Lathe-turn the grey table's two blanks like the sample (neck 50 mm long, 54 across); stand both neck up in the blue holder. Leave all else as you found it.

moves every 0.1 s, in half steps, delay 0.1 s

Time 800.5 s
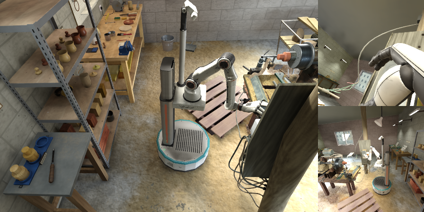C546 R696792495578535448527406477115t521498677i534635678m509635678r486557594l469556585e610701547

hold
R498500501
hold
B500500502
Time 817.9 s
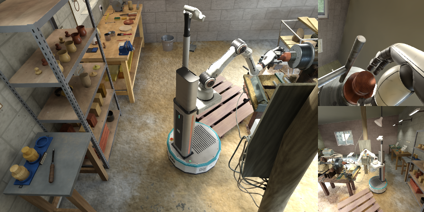C546 R775767651600508504506411546075t521518677i534615678m508614678r486557593l470555584e650708604

R500512509516512487500r500500501
R500506504510508493500
hold
hold
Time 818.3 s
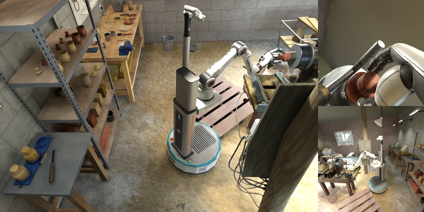C546 R776770653600500496502406534076t521517677i534615678m508614678r486557594l470555585e654717612

hold
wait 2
R498498496
hold
hold
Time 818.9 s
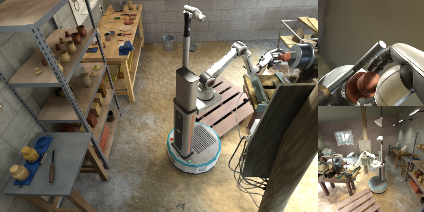C546 R776770652600500495502406534076t521517677i534615678m508614678r486557594l470555585e654717612

hold
Rt500506500i500495500m500495500
R498498501500502500500
Ri500495500m500495500
Rt500504500i500494500m501495500
Rt500504500i500494500m501495500
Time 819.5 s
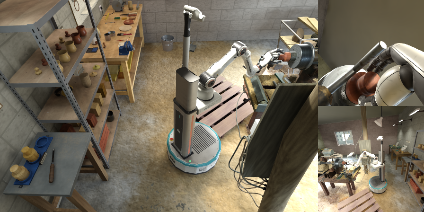C546 R776770653600500495502406534065t521523677i534610678m508609678r486557594l470555585e654717612

Rt500504500i500494500m500495500
Rt500504500i500494500m500495500
Rt500504500i500494500m500495500
Rt500504500i500494500m500495500
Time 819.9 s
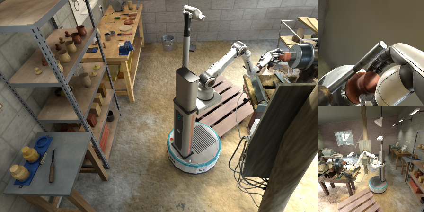C546 R776770653600500494502406534053t521527677i534601678m509602678r486557594l470555585e654717612

Rt500499500i500499500m500495500
Rt500501500i500498500m500499500
R499498498t501512498i499493498m500496498r500500498l500500498
Rt501524495i499488497m499491496r500500496l501500496
Rt502531493i498484496m499487495r500500496l501501496
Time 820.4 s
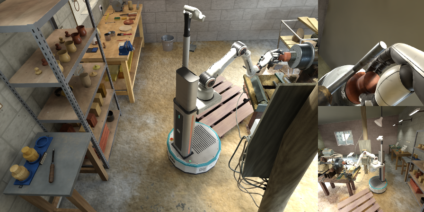C546 R776770653600500494502406534048t521529676i534599678m509598677r486557592l470555583e654717612

Rr500500496l501501496
Ri498484496m500487496r500500496l501501496
Rr500500496
Rr500501496l500501497
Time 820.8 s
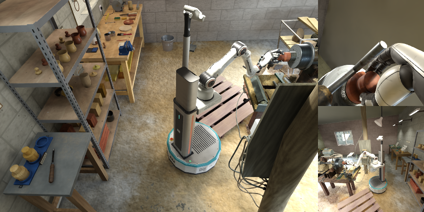C546 R776770652600500494502406534047t521530676i534599678m509598677r486557587l470557578e654717612

R495496498r500501496l500501497
R492494497
R490492498r499501496l500501497
R488492499499498498500
